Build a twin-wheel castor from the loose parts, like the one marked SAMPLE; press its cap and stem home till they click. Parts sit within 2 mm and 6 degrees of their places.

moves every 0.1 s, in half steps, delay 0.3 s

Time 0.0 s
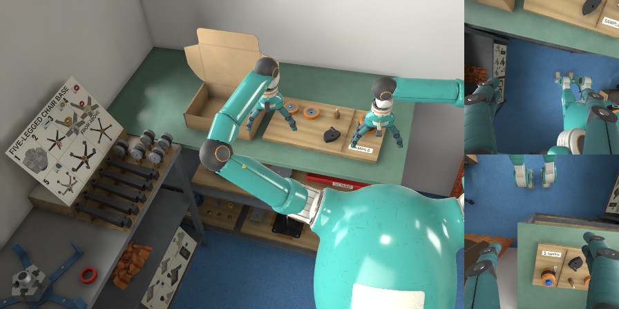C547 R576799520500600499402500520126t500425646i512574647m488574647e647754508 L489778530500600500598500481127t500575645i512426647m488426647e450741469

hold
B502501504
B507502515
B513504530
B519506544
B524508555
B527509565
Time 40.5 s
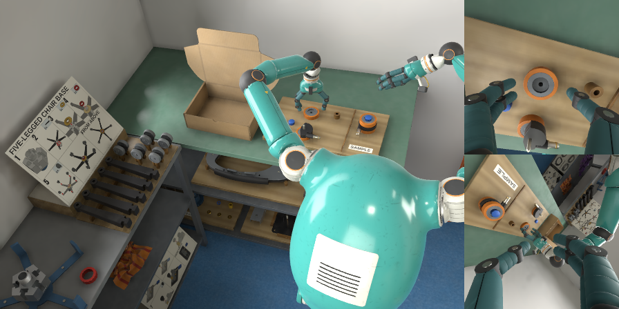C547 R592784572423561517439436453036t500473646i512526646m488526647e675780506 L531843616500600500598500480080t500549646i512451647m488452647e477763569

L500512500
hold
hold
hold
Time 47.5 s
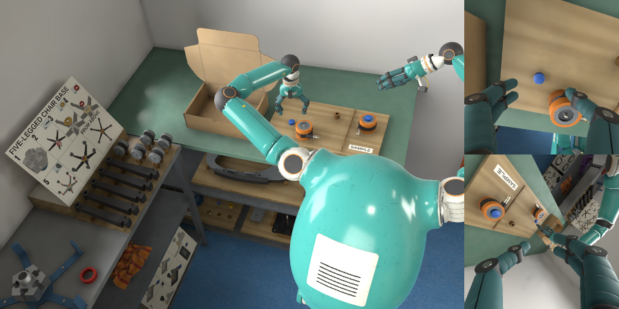C547 R592784572423561517439436453036t500473646i512526646m488526647e675780506 L510834605500600500598500480076t500547646i512454647m488454647e454770557

hold
L500510500t500492500i500508500m500508500
L498520499t500488500i500512500m500512500
L496522500t500488500i500512500m500512500
L497522501t500488500i500512500m500512500
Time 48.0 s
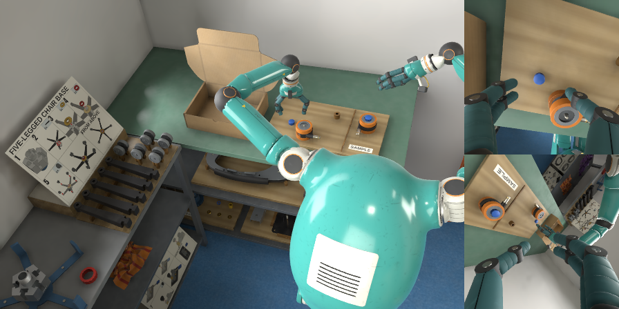C547 R592784572423561517439436453036t500473646i512526646m488526647e675780506 L510835605500600500598500480074t500546646i512455647m488455647e454770557

L497522501t500499500i500501500m500501500
L497522501t500494499i500505499m500505499
L498526499t500495500i500505500m500505500
L500528500t500495500i500505500m500505500
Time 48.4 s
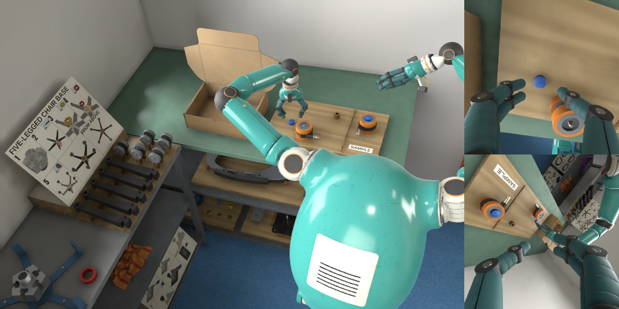C547 R592784572423561517439436453036t500473646i512526646m488526647e675780506 L509840605500600500598500480047t500532646i512468647m488468647e454770557

L500530500501500498500t500500501i500501500m500501500
L500526500t500494499i500504499m500504499
L498516499t500499500i500502500m500502500
L500506500t500495499i500503500m500504500
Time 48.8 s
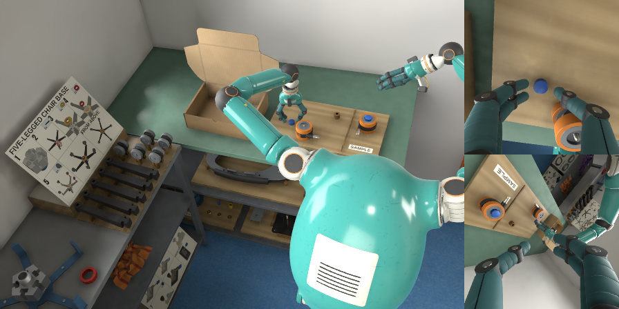C547 R592784572423561517439436453036t500473646i512526646m488526647e675780506 L509846605500600500598500480039t500528646i512472646m488472647e455770557

Lt500502500i500500501m500500501
hold
Lt500497500i500503500m500504500
Li500505500m500505500
hold
Lt500496500i500505500m500505500
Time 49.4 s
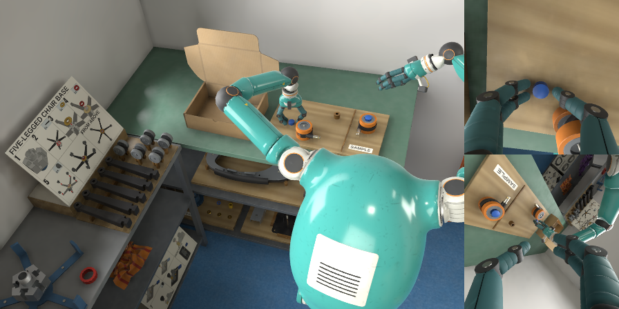C547 R592784572423561517439436453036t500473646i512526646m488526647e675780506 L509848605500600500598500480036t500527645i512474647m488474647e455770558

Lt500496500i500505500m500506500
Lt500496500i500505500
Lt500496500i500505500m500507499
Lt500501500i500501500
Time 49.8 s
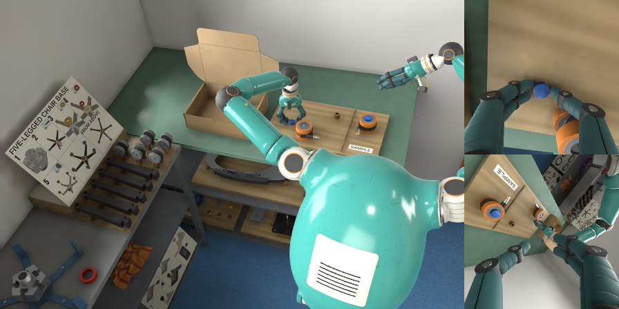C547 R592784572423561517439436453036t500473646i512526646m488526647e674780506 L509848605500600500598500480027t500521645i512480647m488475647e455770558

Lm500507499
Lm500505500
Lm500505500
Lm500505500
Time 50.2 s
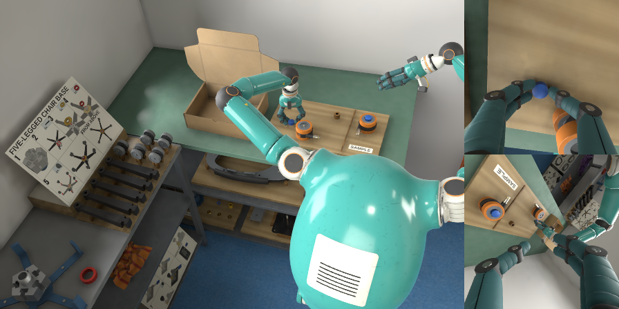C547 R592784572423561517439436453036t500473646i512526646m488526647e675780506 L509848605500600500598500480022t500519645i512482647m488480647e455770558

Lt500497499i500503499m500502499
Lt500492498i500506498m500506498
Lt500487495i500510496m500510496
Lt500487495i500510496m500511496
L500498500i500511496m500511496
